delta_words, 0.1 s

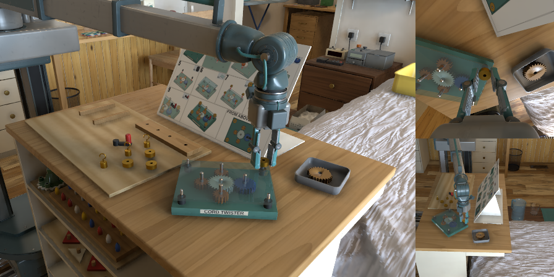R 128 371 654, 0 100 0, 95 0 30, 25. Base. Camera 430, 1 44 90, 100 -2 0

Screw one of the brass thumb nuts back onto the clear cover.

R cw 37 close 6 B500500500
